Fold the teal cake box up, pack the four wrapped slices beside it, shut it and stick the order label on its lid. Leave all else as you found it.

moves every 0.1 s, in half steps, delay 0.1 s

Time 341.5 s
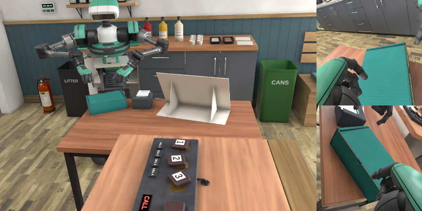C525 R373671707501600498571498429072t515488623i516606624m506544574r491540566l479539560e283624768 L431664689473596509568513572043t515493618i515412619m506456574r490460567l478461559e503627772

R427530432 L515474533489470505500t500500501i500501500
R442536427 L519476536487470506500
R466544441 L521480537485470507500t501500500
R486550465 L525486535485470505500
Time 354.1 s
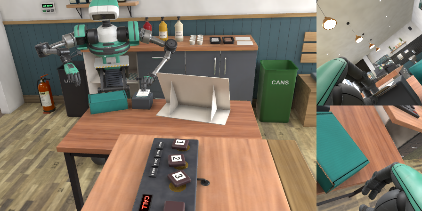C525 R362661687500600500560500420016t515532624i523562625m506563625r490540566l479539559e285621764 L468680697488551415508586550000t515460623i523448626m507448626r491460559l479460554e520637811

L498464492
L498464490i499508497r499499499l500499499
L499464487
L499464487
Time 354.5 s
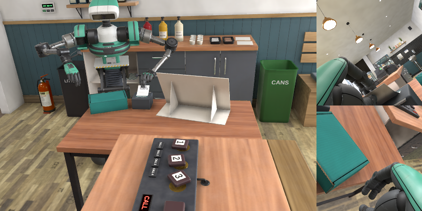C525 R362661687500600500560500420016t515532624i523562625m506563625r490540566l479539559e285621764 L468673695488551415508586551000t515460623i523449625m506449626r490459557l479459552e520635811

L499464489m499508496r500499499l500499499
L498464490
L498462492
L498462496
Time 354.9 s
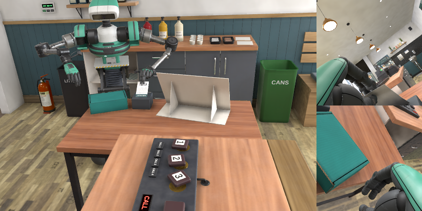C525 R362661687500600500560500420016t515532624i523562625m506563625r490540566l479539559e285621764 L468665692488551415508586551000t515460623i525450625m506449626r490458556l478458551e521633811

L499462498
L498460501
L492466502500498500500
L478476501500496500500
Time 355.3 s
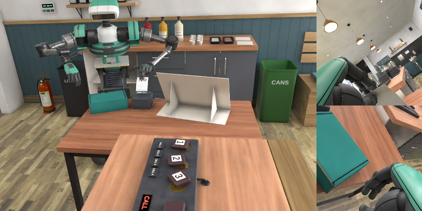C525 R362661687500600500560500420016t515532624i523562625m506563625r490540566l479539559e285621764 L468657692488551415508586551000t515460623i525450625m506449626r490458556l478458551e522630812

L467484500500494500500
L457494498500492500500e488518470
L453500498500492500500e487522466
L450500497500492500500
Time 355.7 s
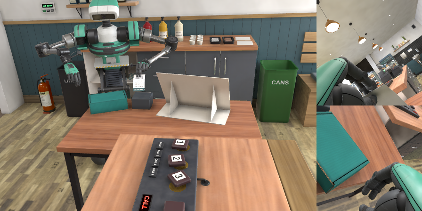C525 R362661687500600500560500420016t515532624i523562625m506563625r490540566l479539559e285621764 L461654692491551415506586551000t515460623i525450625m506449626r490458556l478458551e521631808

L451500498500492500500
L451502498500492500500
L451502498500492500500
L450500497500492500500
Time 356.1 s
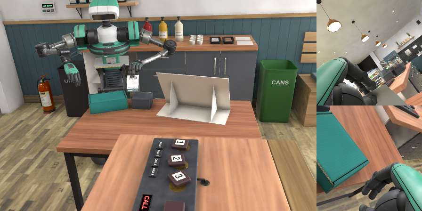C525 R362661687500600500560500420016t515532624i523562625m506563625r490540566l479539559e285621764 L451654691496551414503586551000t515460623i525450625m506449626r490458556l478458551e517638801

L450500497500492500500
L451500498500492500500e466526460
L451500498500492500500
L451500498500492500500t502490497i497507497m499508495r500499500
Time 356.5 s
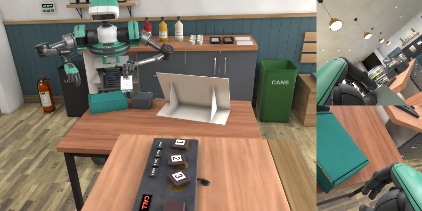C525 R362661687500600500560500420016t515532624i523562625m506563625r490540566l479539559e285621764 L441654690502551414500586551000t515460623i525450625m506449626r490458556l478458551e510645793

L453500498500492500500
L453500498500492500500
L453500498500492500500
L453502498500492500500
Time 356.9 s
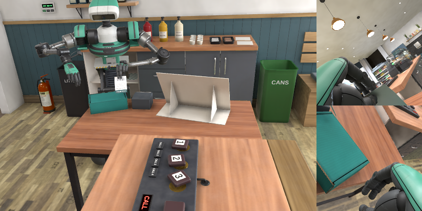C525 R362661687500600500560500420016t515532624i523562625m506563625r490540566l479539559e285621764 L431654689507551414497586551000t515460623i524450625m506449625r490457556l478458551e502651785

L453502498500492500500e453516469
L453500498500492500500
L453498498500492500500
L453502498500492500500
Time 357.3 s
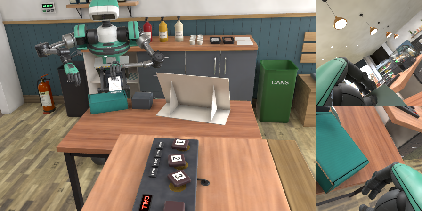C525 R362661687500600500560500420016t515532624i523562625m506563625r490540566l479539559e285621764 L421654688512551415494586551000t515460623i524450625m506449625r490457556l478458551e491655779

L454500497500492500500
L455500499500492500500
L451500498500492500500e443506478
L444502497500492500500e436504475
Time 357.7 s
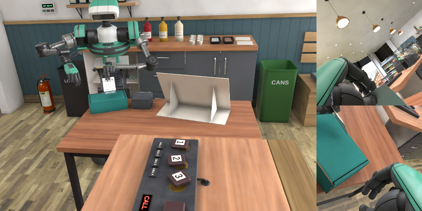C525 R362661687500600500560500420016t515532624i523562625m506563625r490540566l479539559e285621764 L411654687517551416491586550000t515460623i524450625m506449625r490457556l478458551e480659774

L453498498500492500500
L476500500
hold
hold
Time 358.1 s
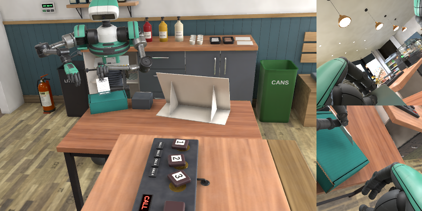C525 R362661687500600500560500420016t515532624i523562625m506563625r490540566l479539559e285621764 L402655687522551417488586550000t515460623i524450625m506449625r490457556l478458551e469660770

hold
hold
R520502486500492500500 L500506487
R542504472500482500500 L504514474497500499500
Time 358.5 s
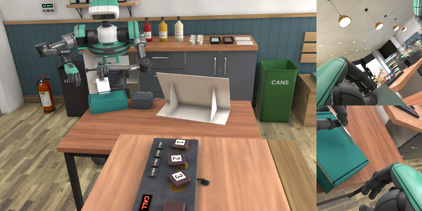C525 R362661687500600500560500420016t515532624i523562625m506563625r490540566l479539559e285621764 L402655687521551417488586550000t515460623i524450625m506449625r490457556l478458551e469660770

R557506461500476500500 L507522472
R560508457500472500500 L508528479498500501500
R561508456499472498500 L504530489
R562506458497472499500 L499532498
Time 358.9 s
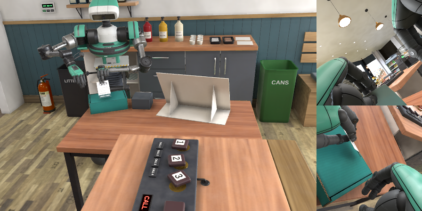C525 R372663680500600501572501431016t515532624i523562625m506563625r490540566l479539559e295624754 L404659682522550416488587549000t515460623i524450625m506449625r490457556l478458551e468660770

R562504458497472499500 L497530508
R562506458498472501500 L497530517
R563510465500476500500e573496462 L496530520e502506508
R567514474499480498500 L496528520
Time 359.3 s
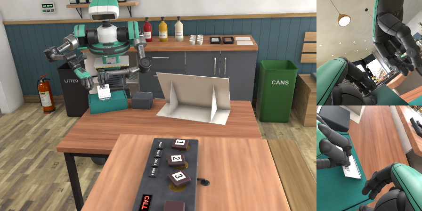C525 R386664671500600500585500448016t515532624i523562625m506563625r490540566l479539559e310626745 L403666683522550416488587549000t515460623i524450625m506449625r490457556l478458551e468662772

R567518489497486499500 L498528519
R568526504 L495532518
R560530510498498501500 L496532515
R549536511 L497530512
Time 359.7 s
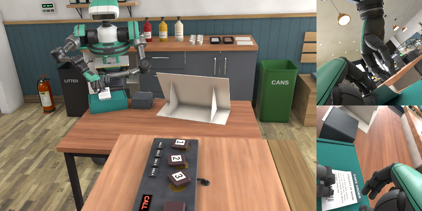C525 R400669668500600500590500457016t515532624i523562625m506563625r490540566l479539559e324626740 L402672687521550416488587549000t515460623i524450625m506449625r490457556l478458551e467664774

R528540507 L499520507
R511542504
R503526501
hold
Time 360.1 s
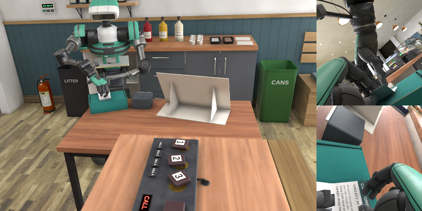C525 R407677670500600500590500457016t515532624i523562625m506563625r490540566l479539559e328630740 L402677688521550416488587548000t515460624i524450625m506449625r490457556l478458551e467665775

hold
hold
hold
R500500500
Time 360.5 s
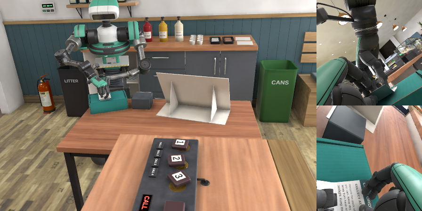C525 R407678670500600499590500457016t515532624i523562625m506563625r490540566l479539559e328630740 L402677688521550416488587549000t515460624i524450625m506449625r490457556l478458551e467665775

R500510500
R500520500
R500524500
R496528502 L498500501
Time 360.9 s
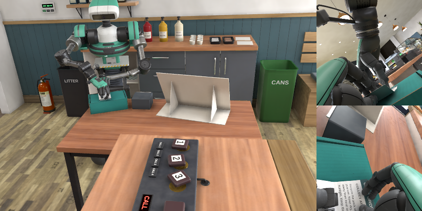C525 R408679669501600499590499457015t515532624i523561625m506562625r490540566l479539559e329631740 L402676688521550416488587549000t515460624i524450625m506449625r490457556l478458551e467665775

R496528502m501500501
Rt500502500
Rt501507498i500498499m500497499r500501498l500500498
R496528500503500501500t501513497i499496499m500496498r500500497 Li498506497m499506496
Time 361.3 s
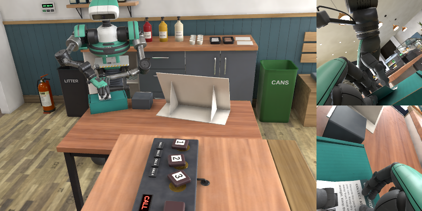C525 R408679670501600498590499457015t515532624i523561625m506562625r490540566l479539559e329631740 L402676689522550416488587548000t515460624i524450625m506449625r490457556l478458551e467665775

Rl501500497
R500528500t501514496i499495499m500496499r500500497 Lt501492497i499505498m500505497
R502528499t501511497r500500497l501501497 L501500497t500497499i500502499m500502499
Rt500504499i501500500m500500501 L501498497t500501500i501500500m501500500
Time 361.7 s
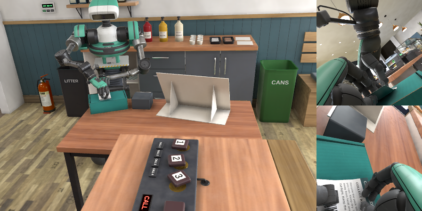C525 R407680670501600499590499457004t515539622i522557623m506558623r490540563l479539557e329631740 L401676689521550416488587548000t515460624i523449625m505449625r490457556l478458551e467665775

Rt500500501i501503501m500503501r500500497l500500498 L501498497t500502500i500499500m500499500
Rl500500498 L501498497t500502500i500498500m500498500
R502524499t500497501m500504501r500501498l500501499 L502498495t500503500i499497500m500497500
Rt500496501i501504501 L502496495t500506500i500493500m500493500r500501501l500501501
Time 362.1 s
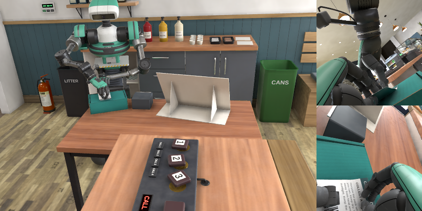C525 R407680670501600499590499457003t516539622i523557623m506558623r490540560l479540554e329632740 L401676689521550416488587548000t515463624i524448625m506448625r490457556l478458551e467665775

Rt500496501m500503501r500501501l500500501 Lt500509500i500491500m500491500r500502504l500500503
Rt500496502i501504502r500500502l500499502 L501498497t500509500r500501504l500501504
Rr500500503l500499503 L500500500t500508500r500501507l501502506
Rt500498501m500502501 L499500503
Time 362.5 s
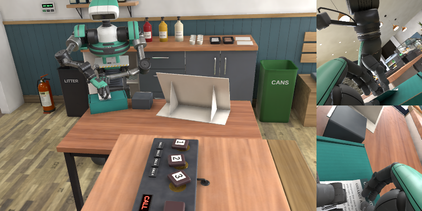C525 R408680670501600499590499457006t515537622i523558623m506560623r490541560l479540554e329631740 L402675689522550416488587548016t515471624i524439625m506439625r490459559l478458553e467665775

Ri500504501 L498502505r500501505l500501502
Rt500497501 L499500507l500500502
Rt500497501m500502501 L499500507t499500500
Rt500497501i501504501r500500501 L497500508t499499500
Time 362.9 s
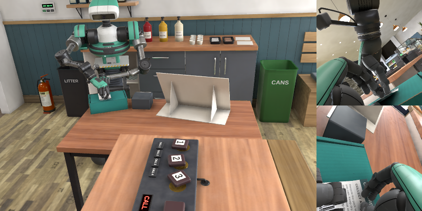C525 R408679670501600499590499457007t515537623i523558624m506560624r490541562l478540556e329631740 L402675689522550416488587548022t516475624i524438625m506438625r490460565l478460558e467665775

Rt500496501l500500501 L497502508t499498500l501501501
Rt500497501 L497502508
Rt500499501m500501501 Lt499498500
Rt500501501i500502501m500500501r500500499l501500499 L497500508
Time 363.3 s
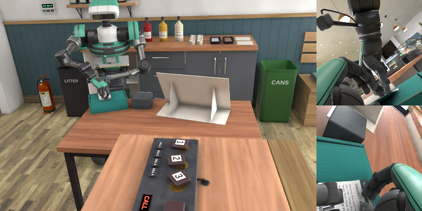C525 R408680670501600499590499457008t516536623i523558624m506560624r490541563l478540557e329631740 L402675690522550416488587548020t516473624i524438625m506438625r490460566l479461559e467666776

Rt500501500r499500498l501501498 L499502503t500497500
Rr500500497 L500504500t500497500
Rt500499501i500502501m500501501r500501498l500501498 L500504500t500497500
Rt500498501l500500499 L501502502
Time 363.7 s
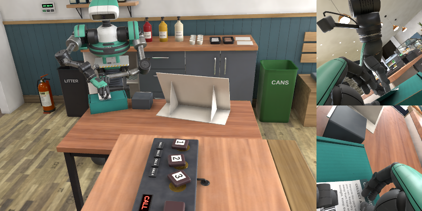C525 R408679670501600499590499457008t515537623i523558624m506560624r490541561l479540556e329631740 L401675692521550416488587548018t515470624i524438625m506438625r490460566l479461560e467666776

Ri501503501r500500501l500499500 L501502502
Rt500497501m500502501l500499502 L500502500
Rr500499502 L498502501
Rt500496501i500504501r500500502 L498502501
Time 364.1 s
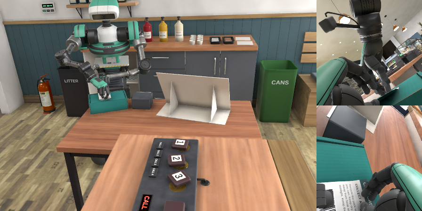C525 R408679670501600499590499457008t516537623i523558624m506560624r490541561l479540555e329631740 L401675693521550416488587548016t515469624i524438625m506438625r490460566l479461560e467666777

Rl501500501
Rr500500502l501500501
Rl500500501
Rl500500501
hold
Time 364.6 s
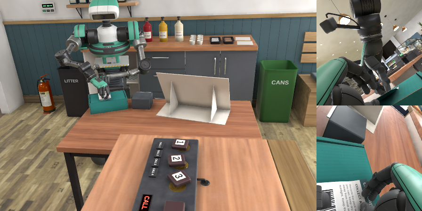C525 R408679670501600499590499457008t515536623i523559624m506560624r491541564l479540558e329632740 L400675693521550416488587548016t515469624i524438625m506438625r490460566l479461560e467666777

hold
Rl500500501 L502504495
L501504493
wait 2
Rr500500501
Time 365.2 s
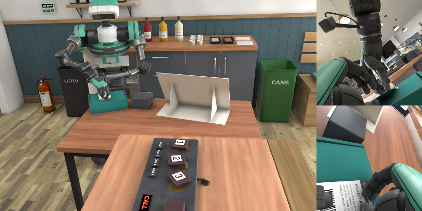C525 R408679670501600499590498457008t515536623i523559624m506560624r491541564l478540559e329632740 L401675693522550416488587548016t515469624i524438625m506438625r490460566l479461560e467666777

hold
L503500503e509496496
L511494519
L526488532
L545484536
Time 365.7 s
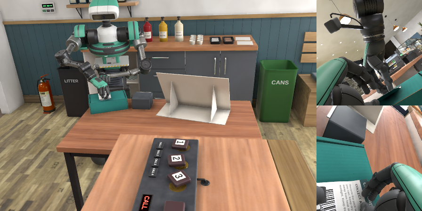C525 R408679670501600499590498457008t515536623i523559624m506560624r491541565l478540559e329632740 L402674696521550416488587548016t515469624i524438625m506438625r490460566l479461560e469666777

L562484535
L575484529e574484528
L583484523e579476528
L584484521e579472532
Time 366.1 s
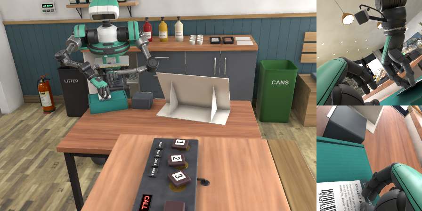C525 R408679670501600499590498457008t515536623i523559624m506560624r491541565l478540559e329632740 L416670704521550416488587549016t515469624i524438625m506438625r490460566l479461560e482665782

L577486520e571472535
L564488515e556474531
L544492510e539482522
L521498503e518492510
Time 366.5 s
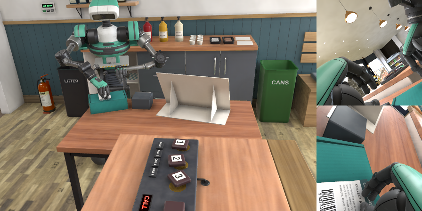C525 R408679670501600499590498457008t515536623i523559624m506560624r491541565l478540559e329632740 L431667709521550416488586549016t515469624i524438625m506438625r490460566l479461560e497659789

hold
hold
L500502496
R496524502
R494518507
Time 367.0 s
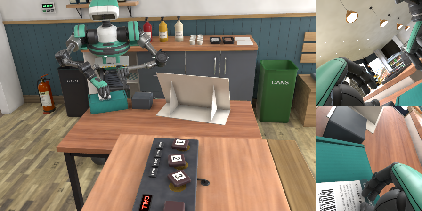C525 R408679670501600499590498457008t515536623i523559624m506560624r491541565l478540559e329632740 L432667709521550416488587549016t515469624i524438625m506438625r490460566l479461560e499658791

R493514514
R491512524i501502501
R490514531t500497501r500500499
R491514533l500500499
